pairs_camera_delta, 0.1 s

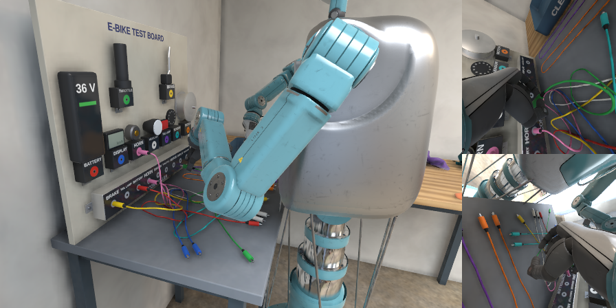R 47 12 1007, -38 88 29, 8 34 -94, 12, tips 17 28 106, 18 66 108, 6 43 74. L -144 53 878, -44 87 22, 11 30 -95, 0, tips 18 -36 105, 18 -57 107, 6 -45 62. Base. Camera 429, 4 -95 -30

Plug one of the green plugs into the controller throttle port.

R: position x=+0 y=+0 z=+0 grip=+1 thumb thumb_x=+0 thumb_y=+0 thumb_z=+0 index index_x=+0 index_y=+0 index_z=+0 middle middle_x=+0 middle_y=+0 middle_z=+1 | L: position x=-11 y=-11 z=+26 rotation rx=-0.4 ry=+9.0 rz=+2.9 thumb thumb_x=+3 thumb_y=-21 thumb_z=-13 index index_x=+5 index_y=+21 index_z=-16 middle middle_x=+0 middle_y=+0 middle_z=+1 | base forward=+0 left=+0 turn_left=+0.0
